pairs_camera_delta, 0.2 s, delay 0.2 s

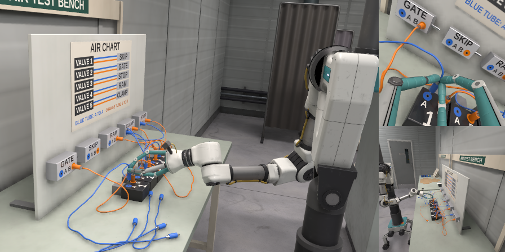R -206 152 1281, -94 20 29, 23 -25 94, 1, tips 0 -11 199, 2 1 200, -7 4 198. Base. Camera 607, 7 -96 -26

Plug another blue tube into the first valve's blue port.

position x=-1 y=+18 z=+4 rotation rx=+0.1 ry=-0.5 rz=+1.8 grip=-1 thumb thumb_x=+0 thumb_y=+6 thumb_z=-2 index index_x=-9 index_y=-5 index_z=-4 middle middle_x=+5 middle_y=-4 middle_z=-2 | base forward=+0 left=+0 turn_left=+0.0
